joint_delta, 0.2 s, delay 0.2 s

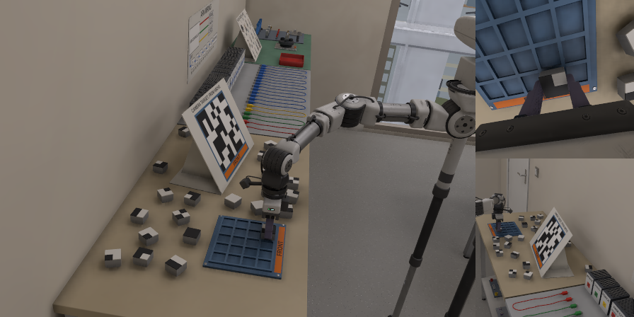R joints 7 92 -102 59 98 -81 63, 848 251 38, 0 0 -100, -19 -98 0, 40. Torso joints 683. Base. Camera 1043 1294 818, -7 -88 -47, -100 4 7

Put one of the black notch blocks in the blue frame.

R500499500501499500500515
